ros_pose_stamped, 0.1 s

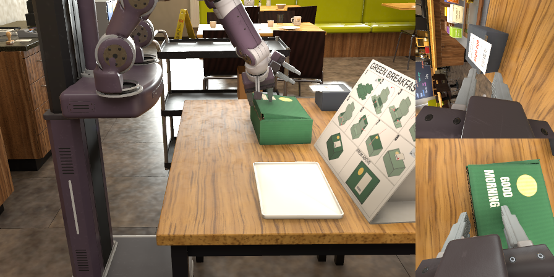R 478 8 109, 14 58 -80, 98 3 20, 54. L 633 248 121, 86 0 -50, -50 -1 -86, 29. Base. Camera 333 -1335 520, -2 92 -38, 100 2 -2
right_pose: {position: {x: 0.4784, y: 0.0084, z: 0.1088}, orientation: {x: -0.639, y: -0.703, z: -0.275, w: 0.149}}
right_gripper: {position: 0.0542}
left_pose: {position: {x: 0.6330, y: 0.2475, z: 0.1212}, orientation: {x: -0.616, y: 0.611, z: -0.352, w: 0.352}}
left_gripper: {position: 0.0289}
base: {forward: 0.0000, left: 0.0000, turn_left: 0.000}

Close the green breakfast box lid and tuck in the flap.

right_pose: {position: {x: 0.4757, y: 0.0089, z: 0.0950}, orientation: {x: -0.639, y: -0.703, z: -0.274, w: 0.151}}
right_gripper: {position: 0.0560}
left_pose: {position: {x: 0.6336, y: 0.2473, z: 0.1207}, orientation: {x: -0.616, y: 0.610, z: -0.352, w: 0.352}}
base: {forward: 0.0001, left: 0.0000, turn_left: 0.000}
